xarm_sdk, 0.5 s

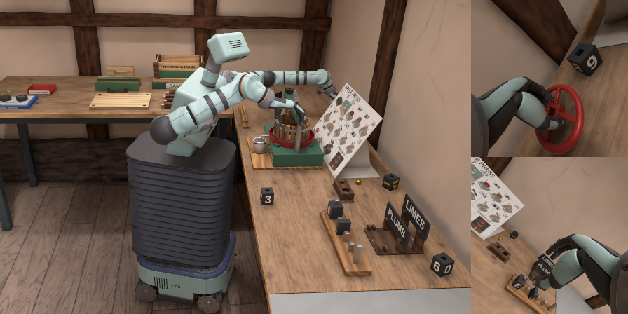R 481 -359 1111, 33 8 -94, 91 25 34, 48, tips 13 9 104, 18 70 105, 3 69 105. L 656 526 823, 0 0 -100, -99 14 0, 28, tips 13 -14 104, 17 -53 104, 3 -55 105. Base. Camera 561 -1702 1689, -17 87 -47, 98 21 3
right.set_servo_cartesian([480.6, -358.7, 1111.3, 160.3, 0.4, 105.0])
right.set_gripper_position(503)
right.move_thumb(12.6, 9.4, 104.4)
right.move_index(18.2, 69.9, 105.2)
right.move_middle(3.1, 69.4, 105.0)
left.set_servo_cartesian([656.2, 526.1, 822.6, -179.8, 0.1, -98.1])
left.set_gripper_position(290)
left.move_thumb(13.0, -14.1, 104.2)
left.move_index(17.1, -53.2, 104.5)
left.move_middle(2.8, -55.1, 105.1)
base.move(0.0, 0.0, 0.0)

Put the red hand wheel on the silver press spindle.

right.set_servo_cartesian([480.2, -359.1, 1111.3, 160.2, 0.4, 105.0])
right.set_gripper_position(502)
right.move_thumb(12.3, 9.0, 104.4)
right.move_index(18.1, 70.1, 104.6)
right.move_middle(3.1, 69.5, 105.0)
left.set_servo_cartesian([652.3, 516.3, 941.1, -179.8, 0.1, -99.1])
left.set_gripper_position(129)
left.move_thumb(14.0, -34.1, 100.2)
left.move_index(17.1, -42.2, 101.6)
left.move_middle(3.8, -47.1, 102.1)
